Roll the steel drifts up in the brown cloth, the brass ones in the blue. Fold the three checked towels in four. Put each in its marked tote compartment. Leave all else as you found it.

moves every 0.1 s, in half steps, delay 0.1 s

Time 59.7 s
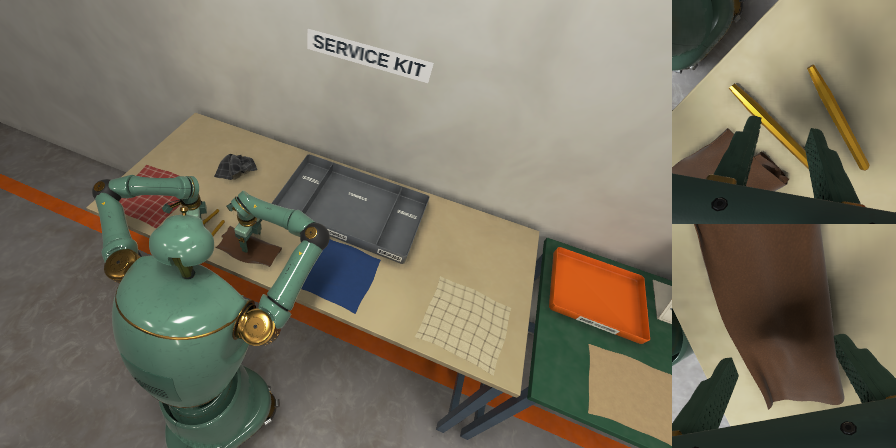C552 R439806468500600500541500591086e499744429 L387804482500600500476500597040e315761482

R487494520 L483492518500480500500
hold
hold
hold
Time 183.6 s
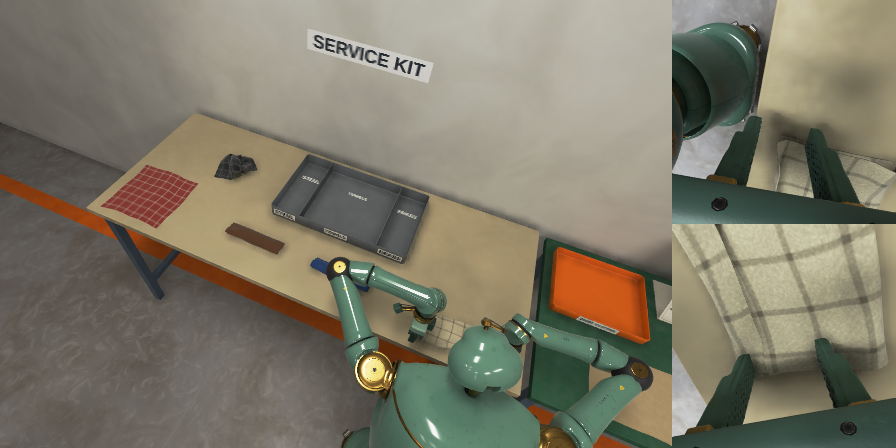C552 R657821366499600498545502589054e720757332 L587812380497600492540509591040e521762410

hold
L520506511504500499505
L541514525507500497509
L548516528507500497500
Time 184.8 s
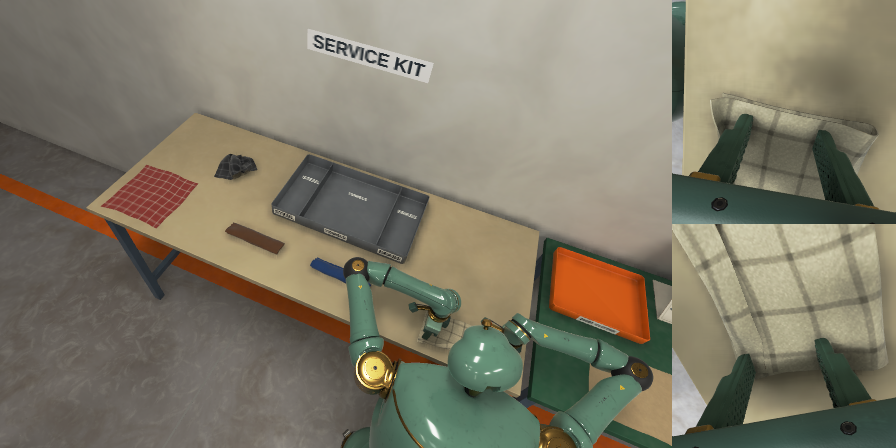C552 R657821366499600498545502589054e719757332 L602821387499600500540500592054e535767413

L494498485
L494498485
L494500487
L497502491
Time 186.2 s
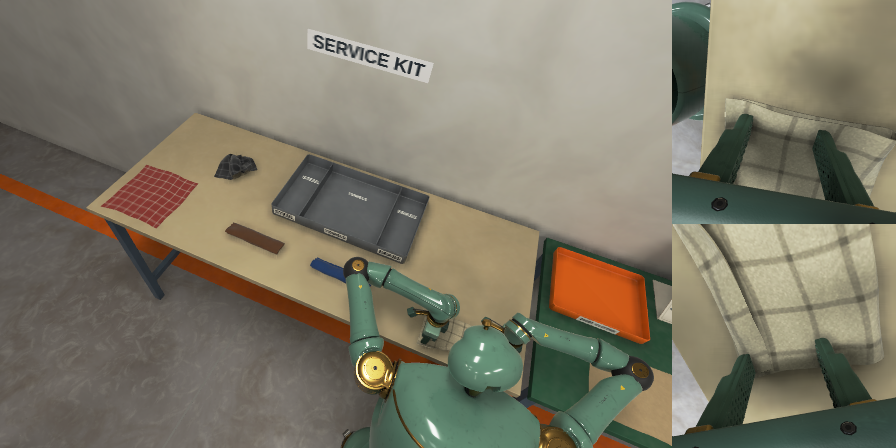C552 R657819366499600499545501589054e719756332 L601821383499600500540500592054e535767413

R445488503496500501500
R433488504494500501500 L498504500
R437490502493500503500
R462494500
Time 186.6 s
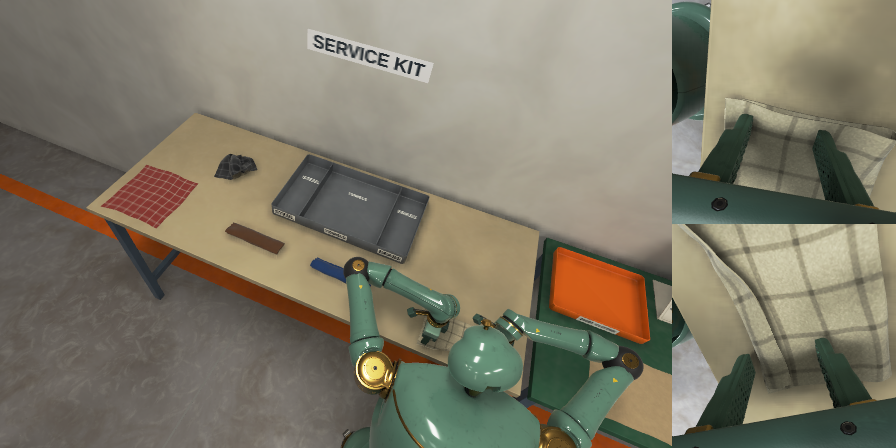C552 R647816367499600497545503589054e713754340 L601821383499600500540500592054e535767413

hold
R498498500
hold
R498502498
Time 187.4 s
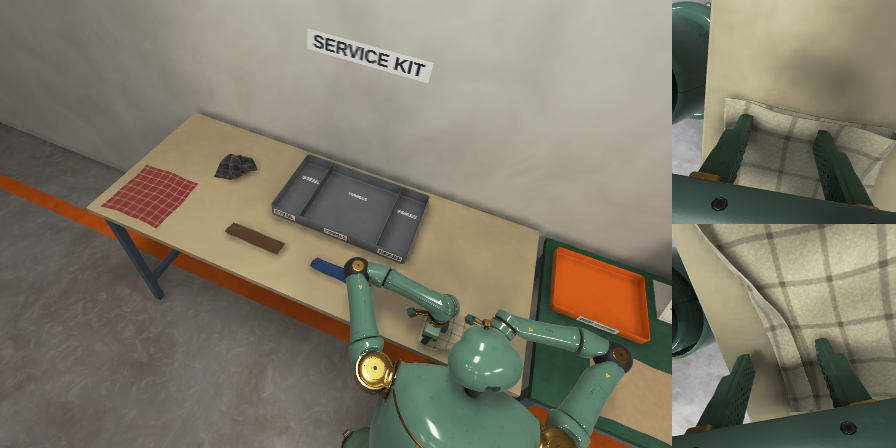C552 R639817366491600497543507590054e711758343 L601821383500600500540500592054e535767413

R495508491
R496502487
R494500487
R494498487
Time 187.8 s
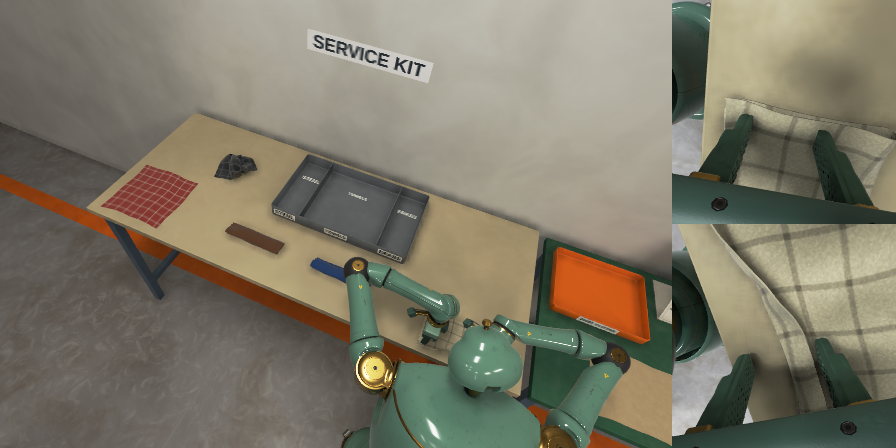C552 R637819364490599497542507590054e711760344 L601821383500600500540500592054e535767413

R496494489
R499490492
R501490492
R499492492
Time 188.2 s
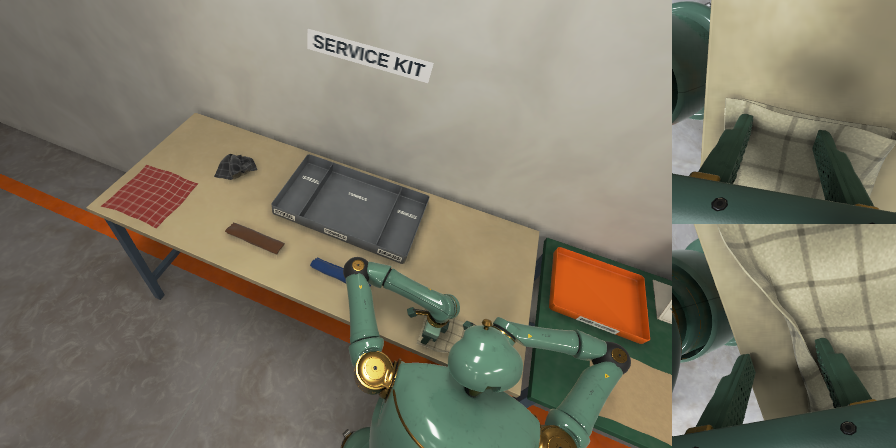C552 R637818361490599497542507590054e711759343 L601821383500600500540500592054e535767413

R499494492
R499494492
R502496490
R502498488
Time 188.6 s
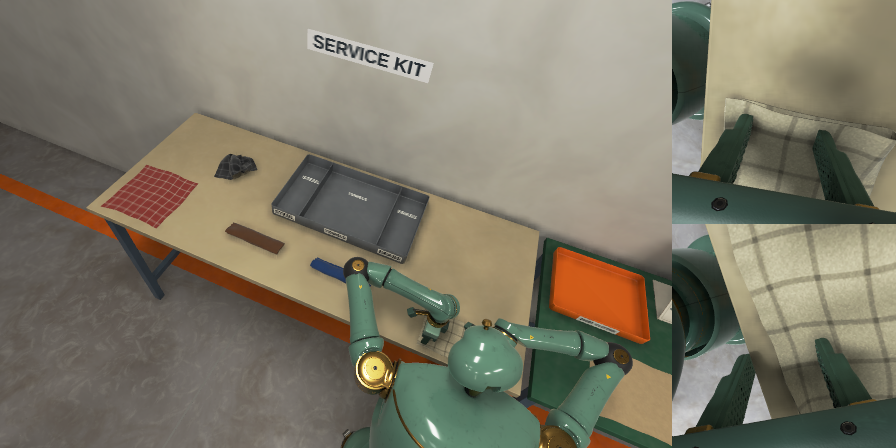C552 R637817360490599497542507590054e712758343 L601821383500600500540500592054e535767413

R502498488
R502498488
R502500488
R500502486
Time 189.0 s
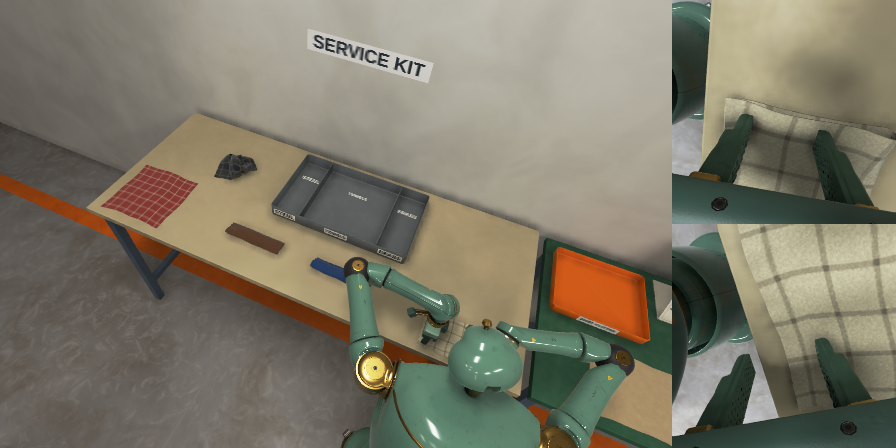C552 R637817357490599497542507590054e713758342 L601821383500600500540500592054e535767413

R500504486
R502504488
R506504491
R505504493
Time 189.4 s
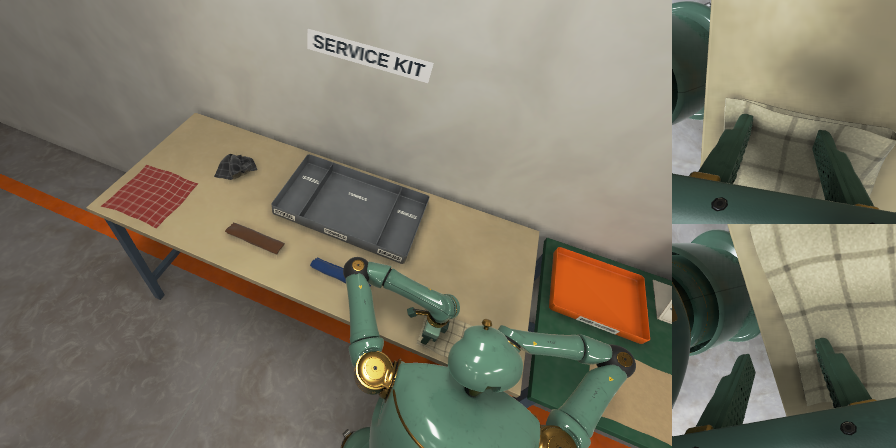C552 R638818354490599497542507590054e713759341 L601821383500600500540500592054e535767413

R505504493
R505504495
R505502497
hold
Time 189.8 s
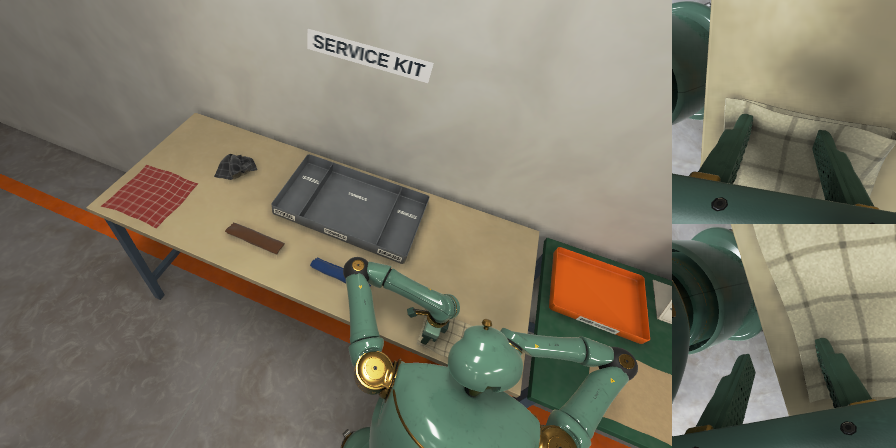C552 R639819353490599497542507590054e715760340 L601821383500600500540500592054e535767413

hold
hold
R509500495499500496500
R519502493497498491500
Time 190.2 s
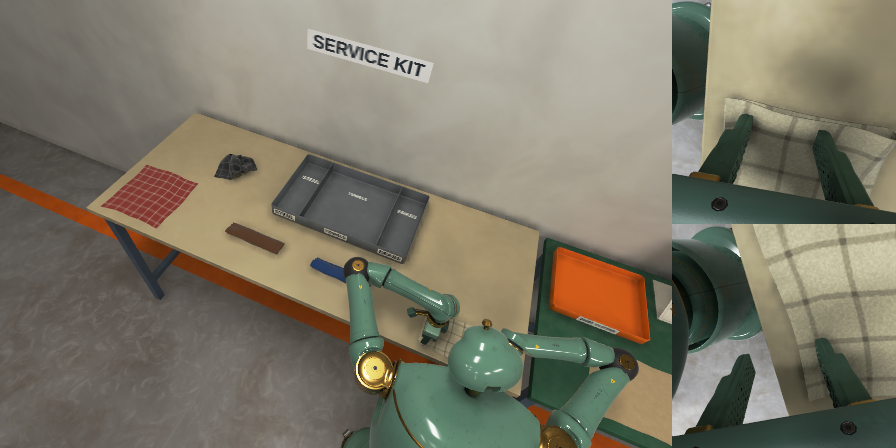C552 R639819353490599497542507590054e715760340 L601821383500600500540500592054e535767413

R526502492498498489500
R523500494500500490500
R515502494499500492500
R507506497
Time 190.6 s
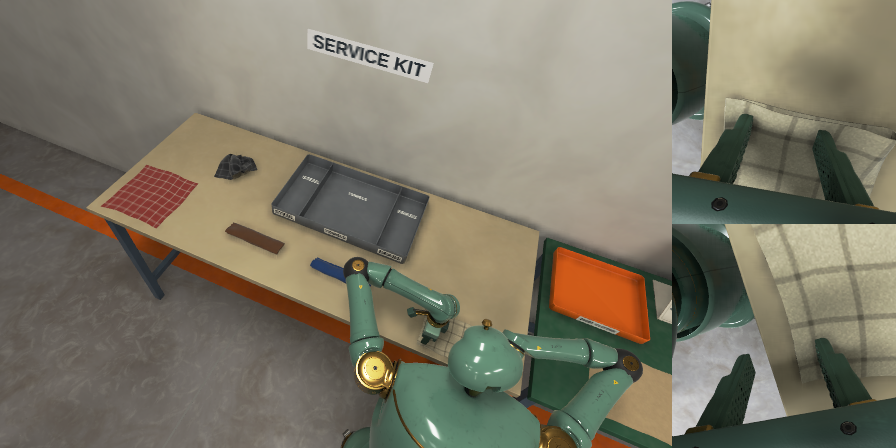C552 R644819351497600496542505591054e716758338 L601821383500600500540500592054e535767413

R502506498
R502506498
hold
hold
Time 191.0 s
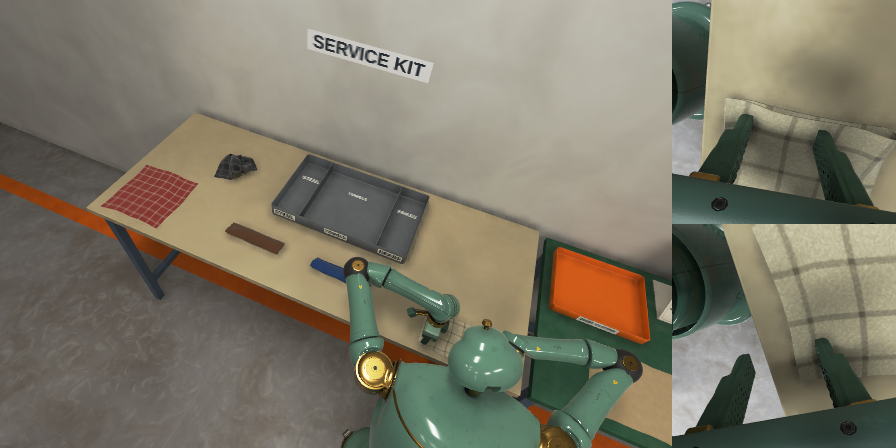C552 R645820351498600495542505591054e716758338 L601821383500600500540500592054e535767413

R502492502 L498494500e500504500
R502484502 L496484501
R502478502 L496478501
R501478504500498500500 L496474501
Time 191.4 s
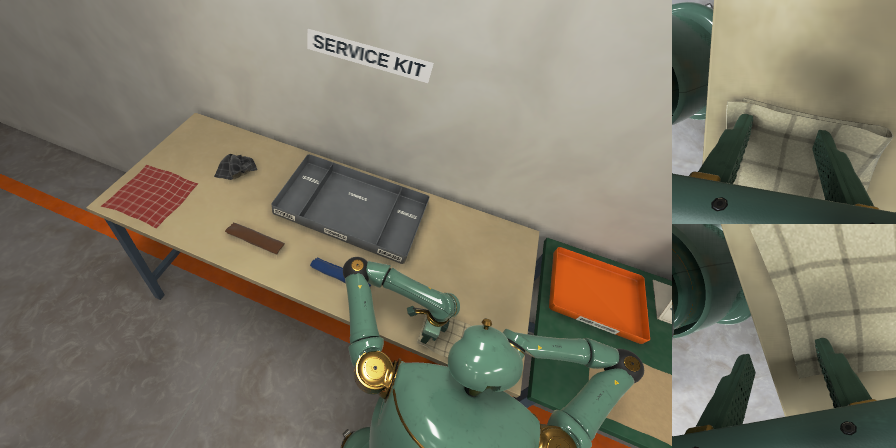C552 R645818351498600495542505591054e716757337 L600819384500600500540500592054e535767413

R496482510502486500500 L489474508
R491486517502472500500 L477474515500500500503
R489486520502466500500 L471472516
R489486520502466500500 L471472516
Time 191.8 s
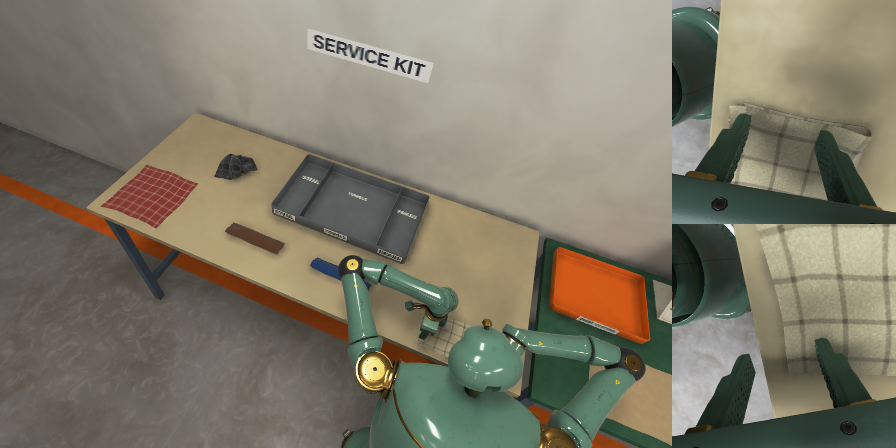C552 R644814354499600496529504596054e715754338 L597814386500600500540500592057e531763412

R491486519502466500500 L473474516
R491486519502466500500 L473474516
R489486519504466501500 L471472516
R489486519504466501500 L471472516500500500503
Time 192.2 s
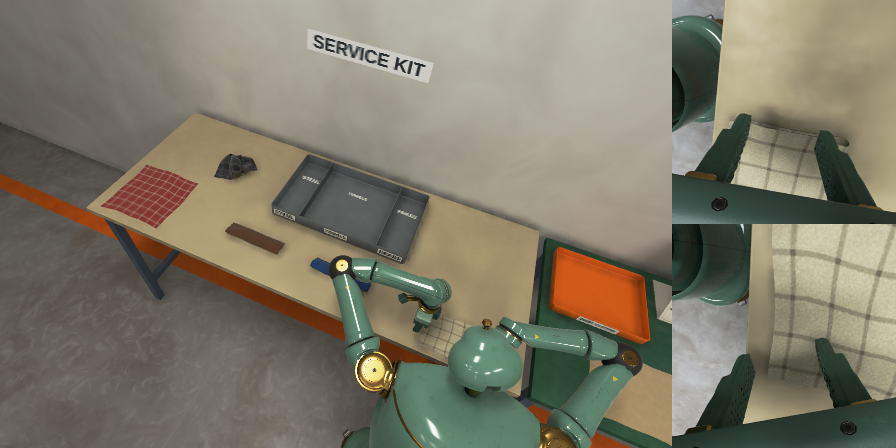C552 R642811359499600497503503600054e712751340 L591808390500600500540500591057e523760410

R489486520502466500500 L473472516
R489486520502466500503 L473474516
R489486520504466501500 L473474516
R489488519504466501500 L473474516
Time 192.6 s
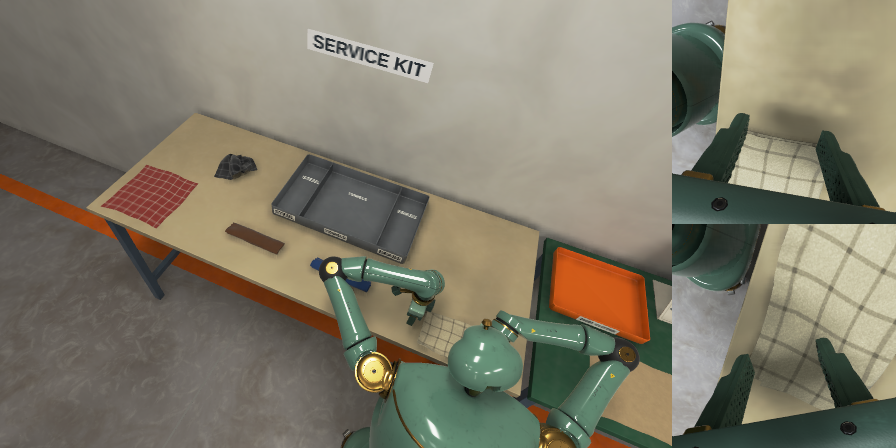C552 R640808363500600499477501597057e709748342 L585802393500600500540500591060e515757407

R489492519502466500500 L476476512
R487494518500466500500 L478482511
R485496516500466500500 L480484511
R485496516500466500500 L480484511
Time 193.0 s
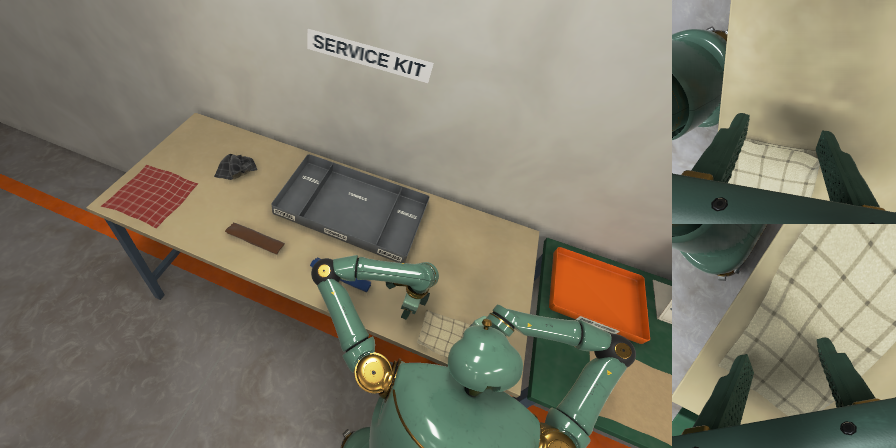C552 R637807367500600500452500588057e705746344 L580797396500600500540500592060e509756404

R485496516500464500500 L480484511
R485498518500464500500 L480486511
R485498518502466500500 L480486511
R485496516502466500500 L480484511
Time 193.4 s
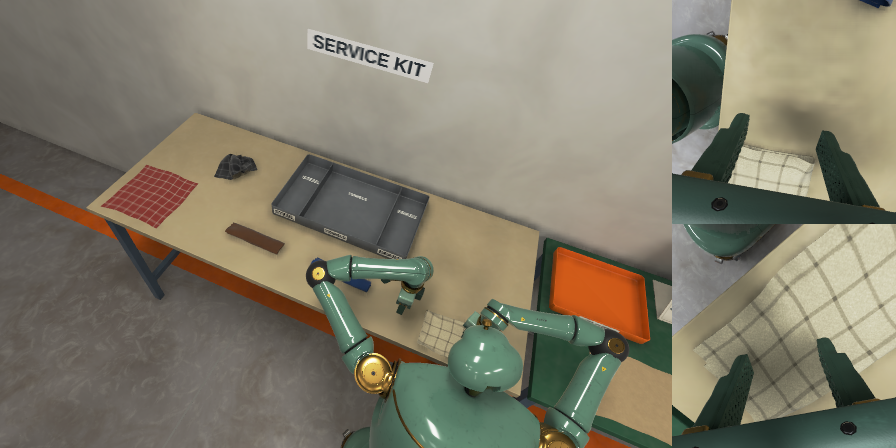C552 R634806371500600500430500572057e702745347 L576794399500600500540500592060e505755401

R487496516500466500500 L480482511
R485496516500466500500 L480484511
R485496518500466500500 L480486511
R487498516500468500500 L480486509
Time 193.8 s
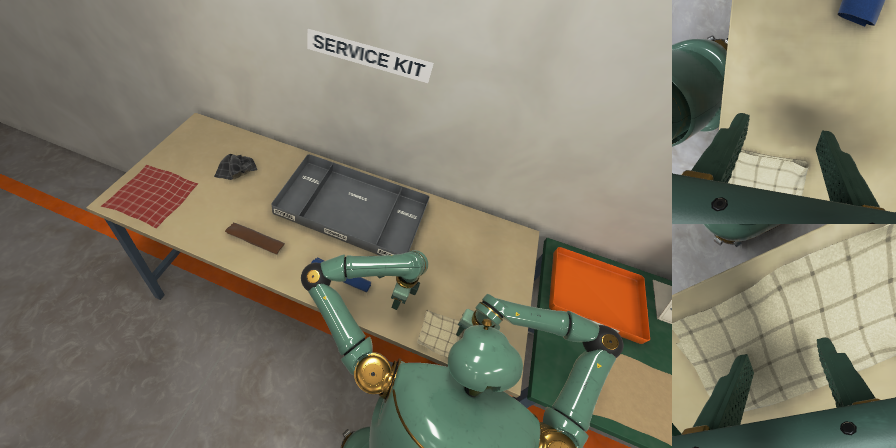C552 R631806375500600500414500551057e698744349 L571791402500600500540500591060e502754399

R493498509500480500500 L487490504
hold
L500498500
hold
hold
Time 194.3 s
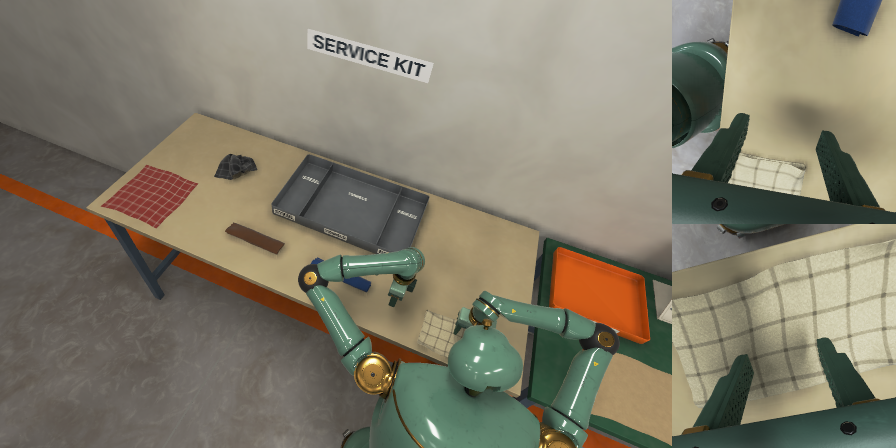C552 R630805377500600500408500540057e696743350 L569789403500600500540500591060e500754397

hold
L500498498
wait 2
R502524502500500500503
R503548505500502500505
R503556507
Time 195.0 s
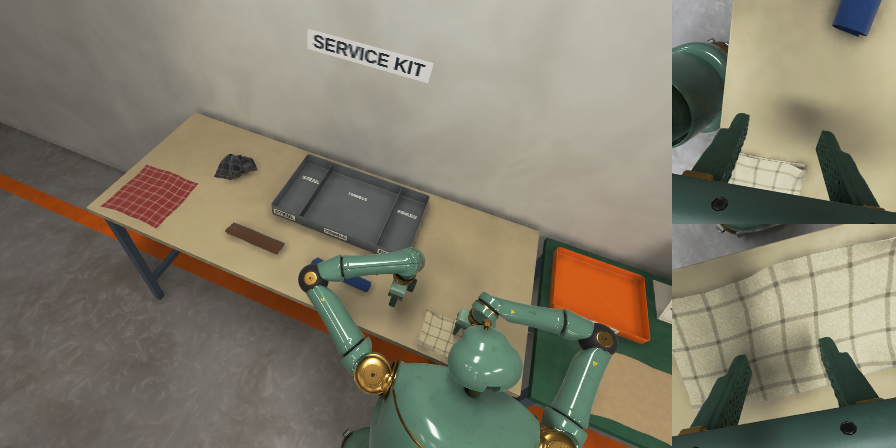C552 R630809378500600500409500541062e696744351 L569789403500600500540500592060e500754397

R505552507502502500500
R502538502
R500522500
R500514500
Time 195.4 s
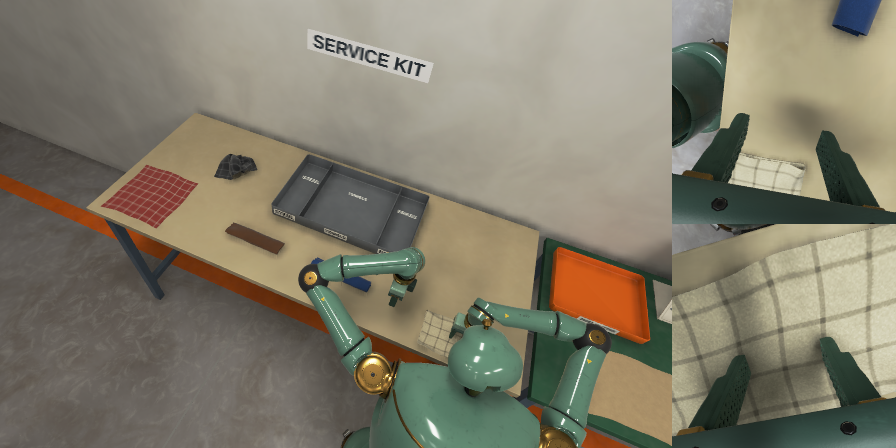C552 R631819379500600500409500542062e696751353 L569789403500600500540500591060e500754397

R500512498
R500508498
hold
hold
R500504498498500500494
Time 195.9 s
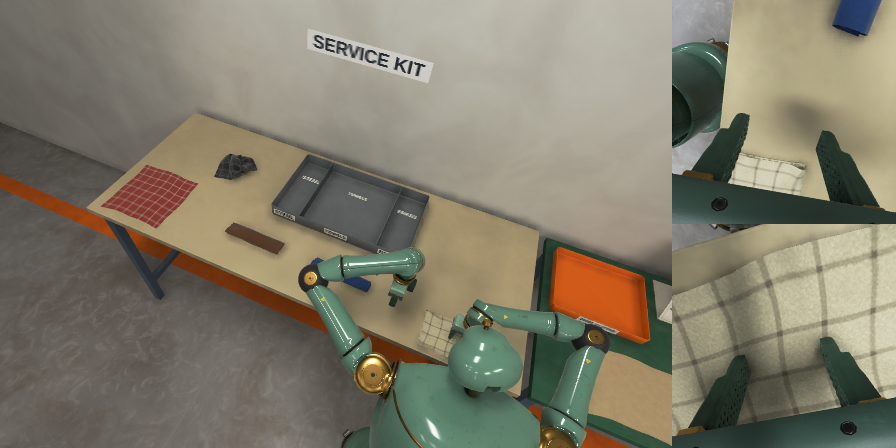C552 R631821379500600501409500542062e696752353 L569789403500600500540500591060e500754397

hold
hold
hold
R500504498500500500495
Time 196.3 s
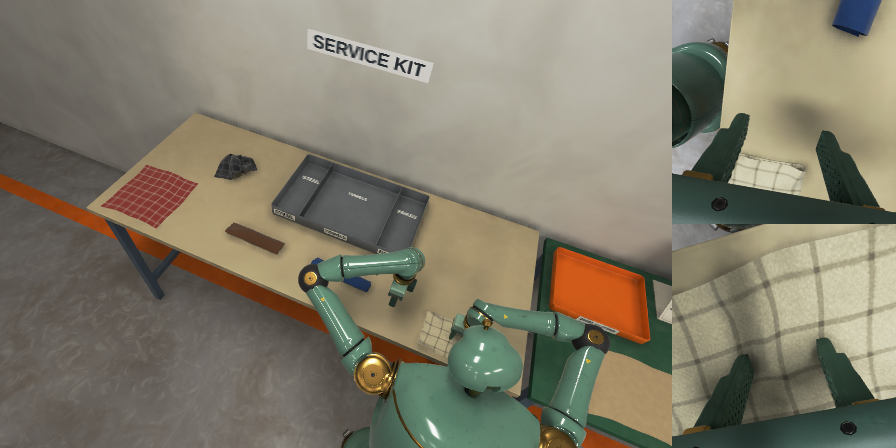C552 R631821379500600500409500542056e696752353 L569789403500600500540500592060e500754397

hold
hold
hold
R500504498498500500494
hold
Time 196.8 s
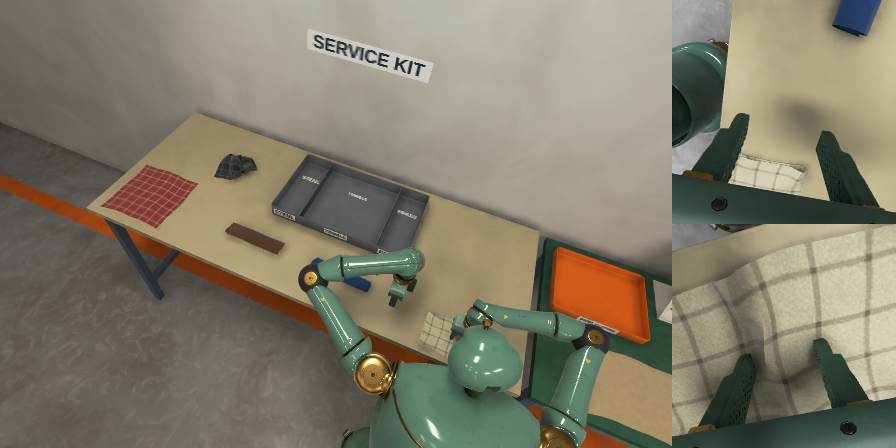C552 R631821379500600501409500542052e697752353 L569789403500600500540500592060e500754397

hold
hold
R500504498500500500495
hold
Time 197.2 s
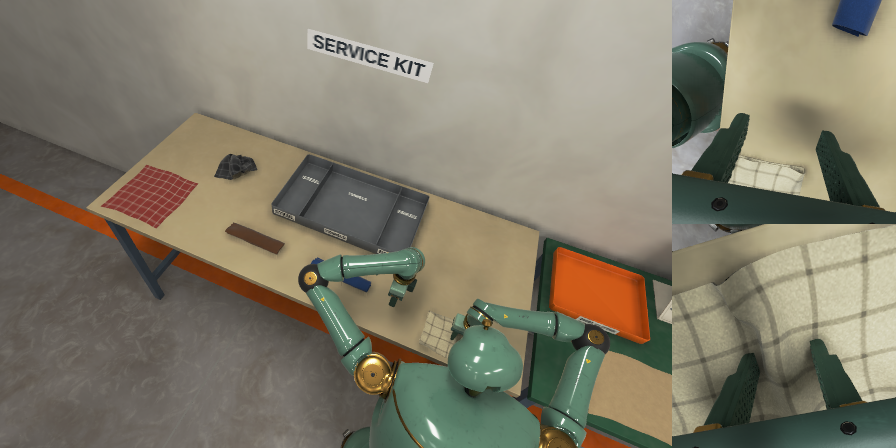C552 R631821379500600500409500542041e696752353 L569789403500600500540500592060e500754397

hold
hold
R500504498500500500494
hold
hold
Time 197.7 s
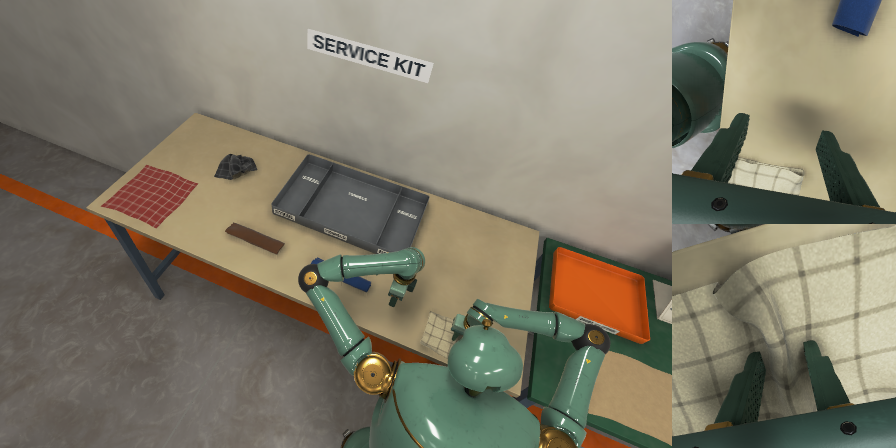C552 R631821379499600501409499542035e697752353 L569789403500600500540500592060e500754397

hold
R500504498498500500495
hold
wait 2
R500504498500500500495
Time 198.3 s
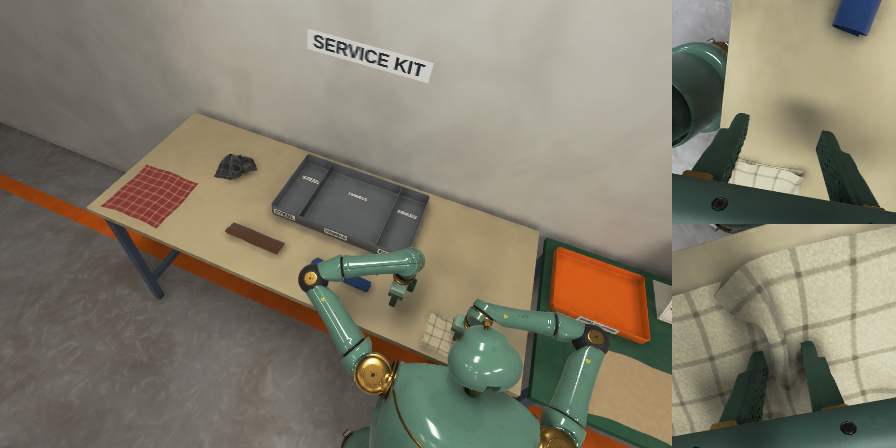C552 R631821379500600500409500542031e697752353 L569789403500600500540500591060e500754397

hold
hold
hold
R500504498500500500494
hold
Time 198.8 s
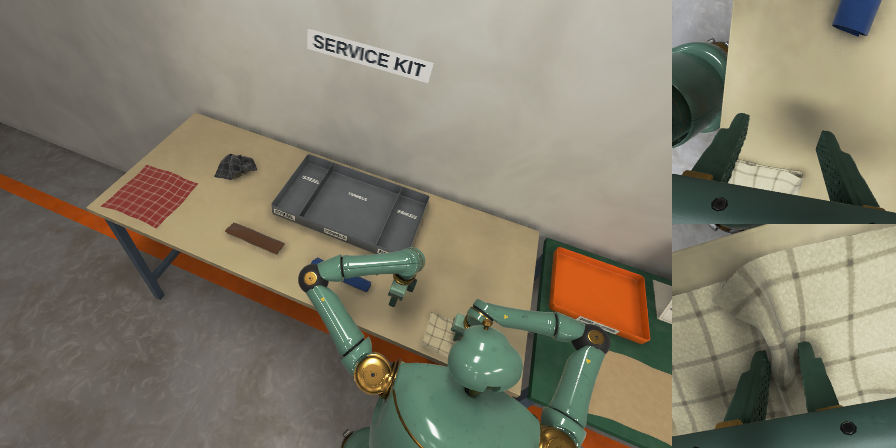C552 R631821379500600500409499542026e697752353 L569789403500600500540500592060e500754397

hold
hold
R500504498500500500495
hold
hold
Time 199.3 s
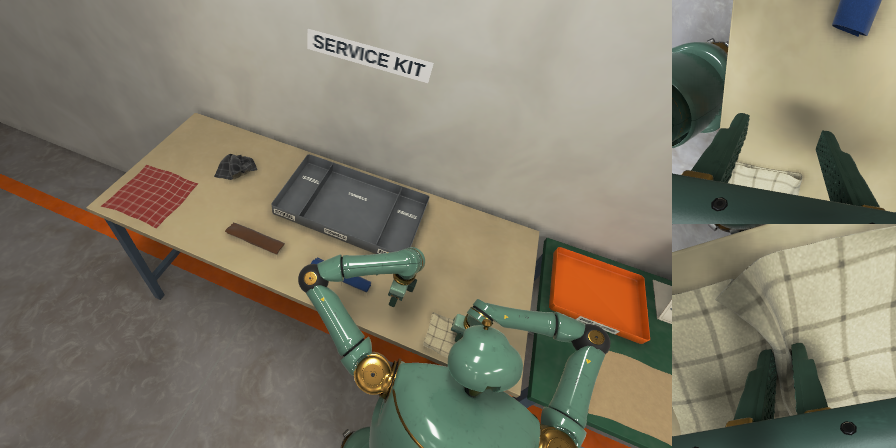C552 R631821379499600501409499542016e697752353 L569789403500600500540500592060e500754397

hold
R500504498498500500495
hold
hold
hold
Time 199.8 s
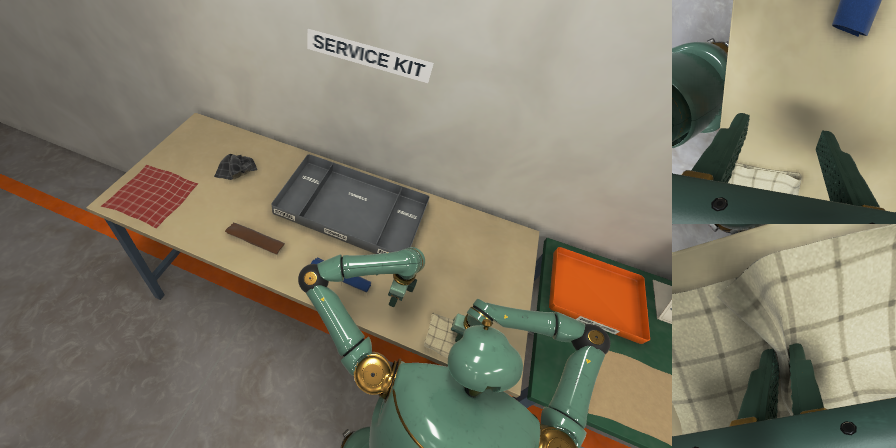C552 R631821379500600500409500542012e697752353 L569789403500600500540500591060e500754397

R500504498500500500495
hold
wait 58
R500494498
R500484498
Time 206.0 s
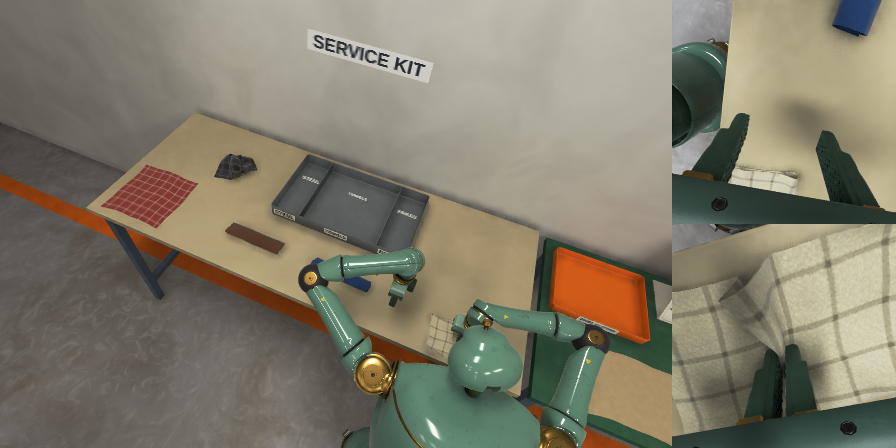C552 R631821379499600500409499542005e697752353 L569789403500600500540500591060e500754397

R500476500
R500474500
R500474500
R500474500
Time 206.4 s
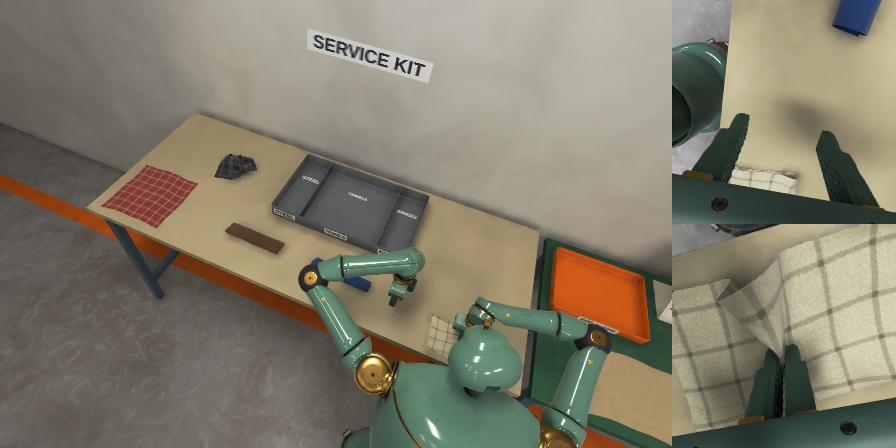C552 R631817379499600500409500542005e697750352 L569789403500600500540500592060e500754397

R498464500
R498452500
R498446502
R498446502
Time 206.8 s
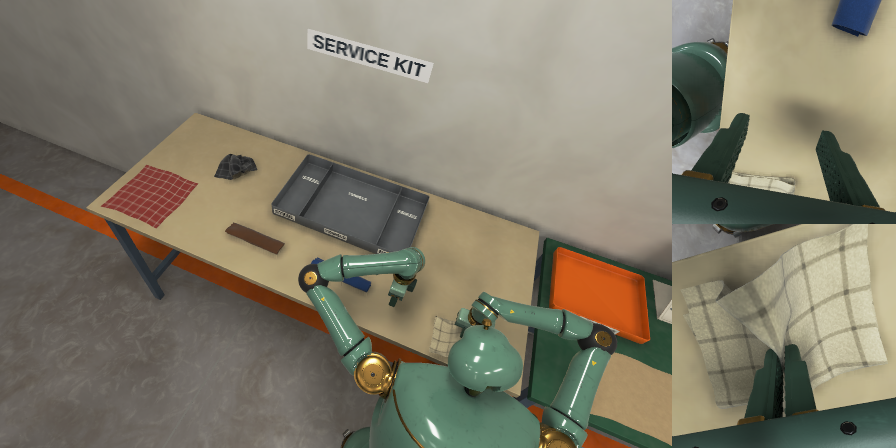C552 R631809379499600500409499542005e696745351 L569789403500600500540500591060e500754397

R498448502
R498448500
R498448502
R498450502
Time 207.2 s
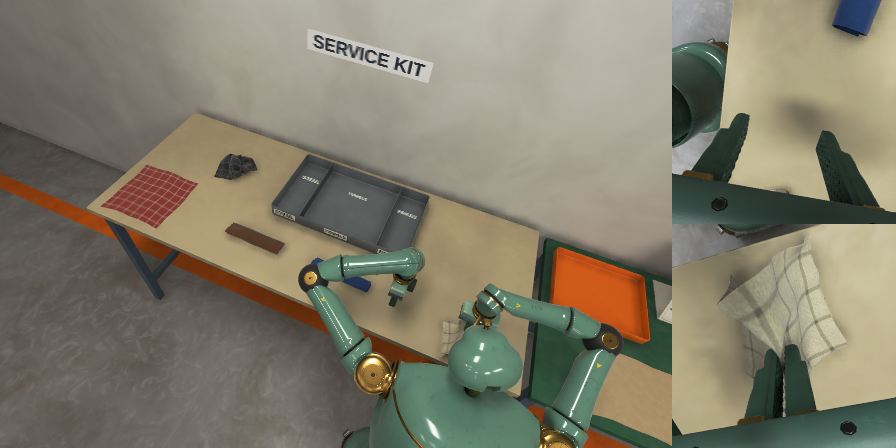C552 R630797379499600500409499542005e695739348 L569789403500600500540500591060e500754397

R498468500
hold
hold
hold
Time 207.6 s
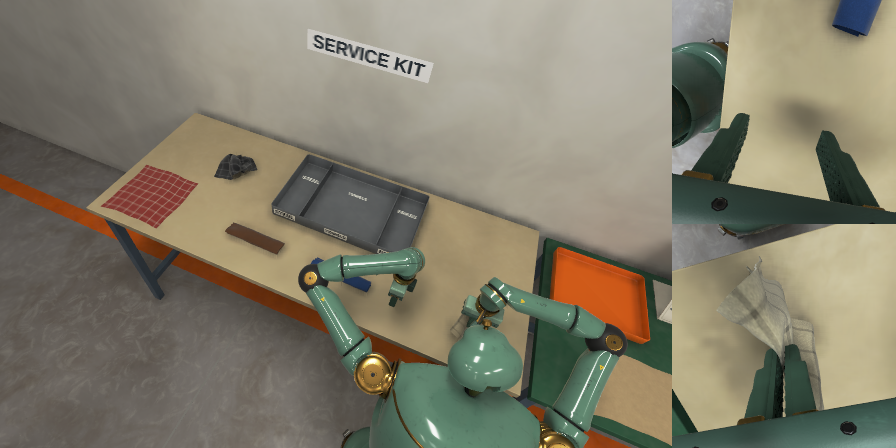C552 R630790380499600500409500542005e694735347 L569789403500600500540500592060e500754397

hold
hold
hold
hold
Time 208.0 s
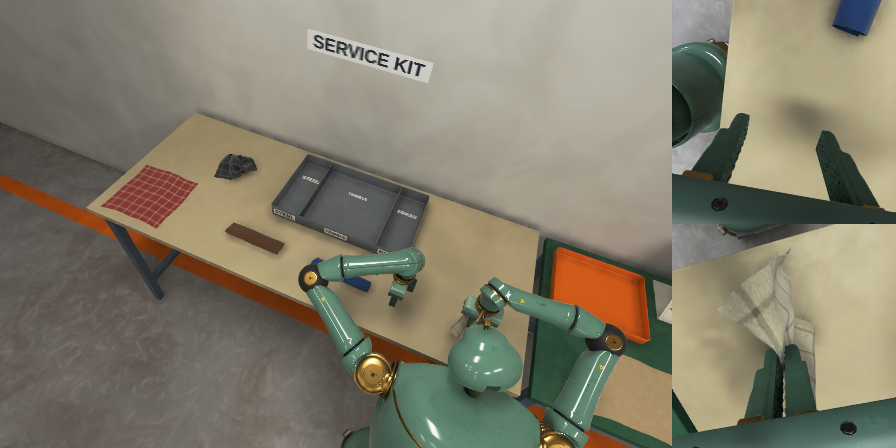C552 R630790380499600500409500542005e694735347 L569789403500600500540500591060e500754397

hold
hold
hold
hold
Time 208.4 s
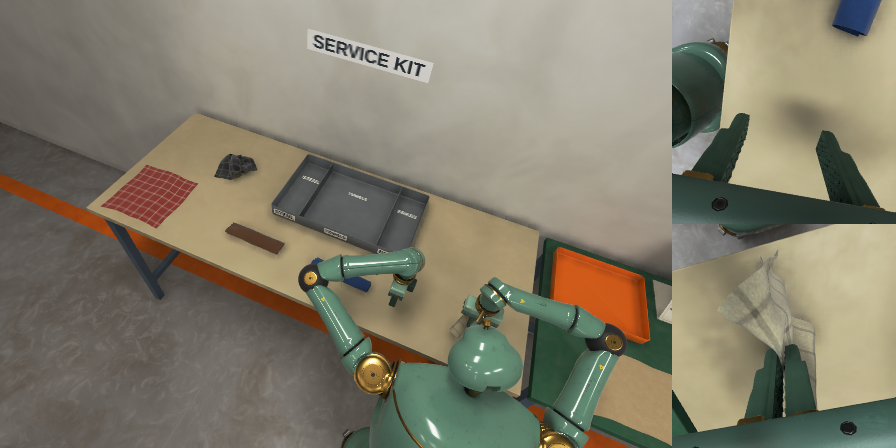C552 R630790380499600500409500542005e694735347 L569789403500600500540500591060e500754397

hold
hold
hold
hold
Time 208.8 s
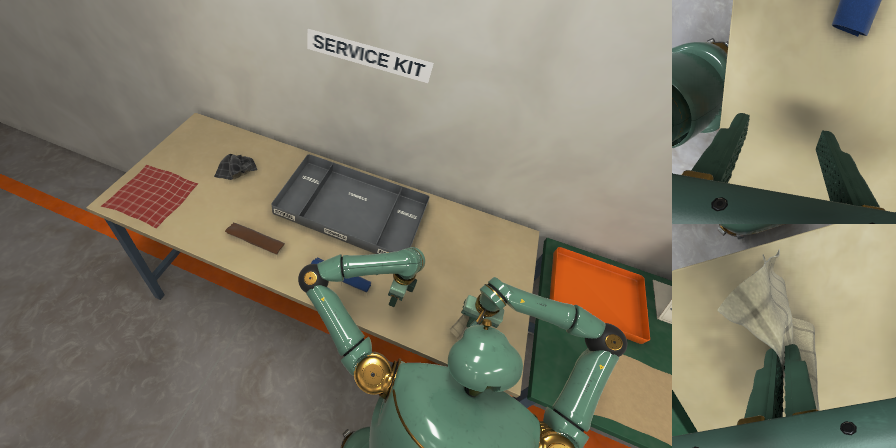C552 R630790380499600500409500542005e694735347 L569789403500600500540500592060e500754397

hold
hold
hold
hold
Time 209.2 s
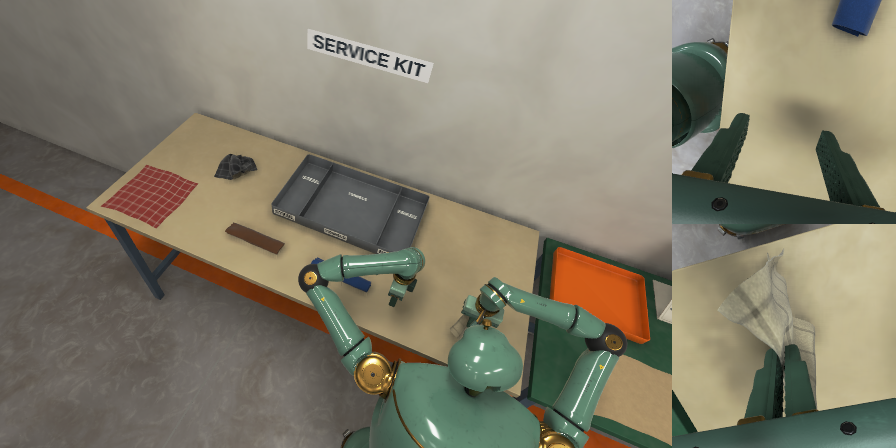C552 R630790380499600500409500542005e694735347 L569789403500600500540500592060e500754397

hold
hold
hold
hold
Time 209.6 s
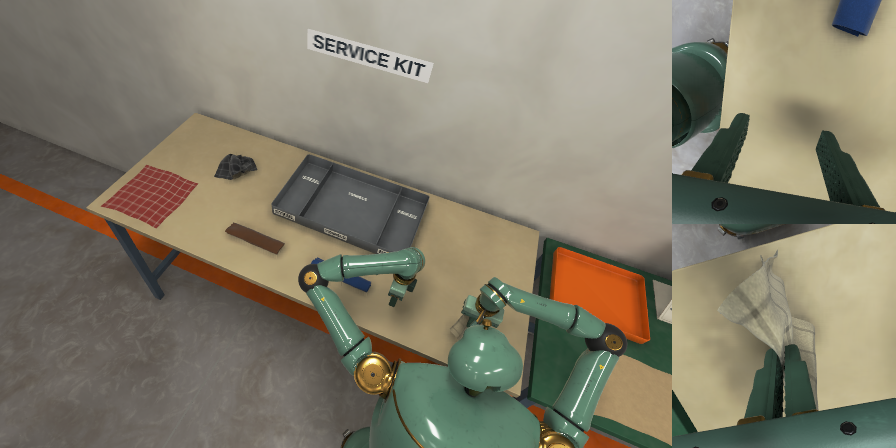C552 R630790380499600500409500542005e694735347 L569789403500600500540500591060e500754397

hold
hold
hold
L489506502494500485505
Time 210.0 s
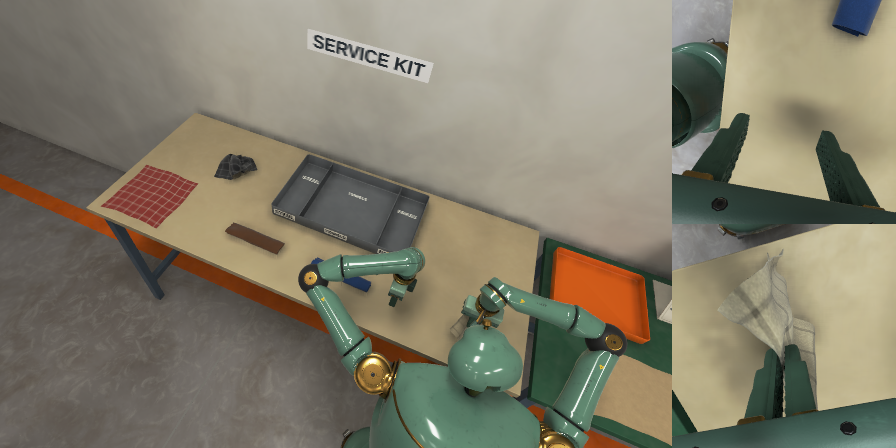C552 R630790380499600500409500542005e694735347 L569789403500600500540500592060e500754397

L477514506488500472510
L470516507485500467500
L472514508487500466505
L474514508487500466500
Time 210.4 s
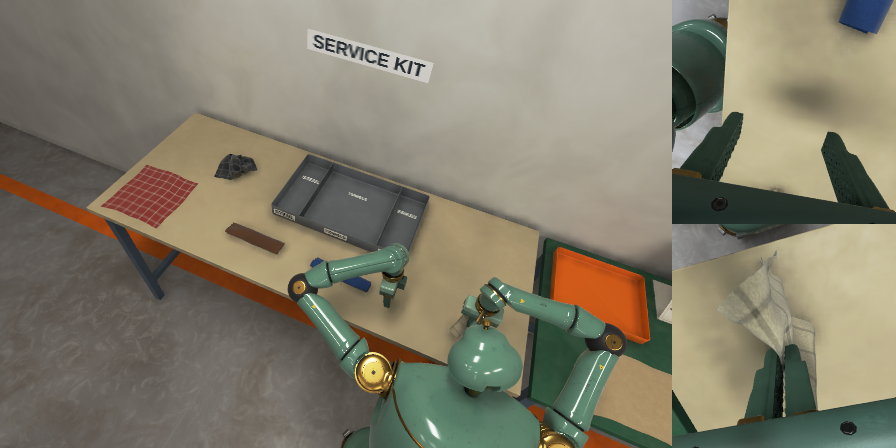C552 R630790380499600500409500542005e694735347 L565792404517598493540500592070e490762392

L472514510487500466505
L472512510485500465500
L474510508487500468500
L485506504493500481500
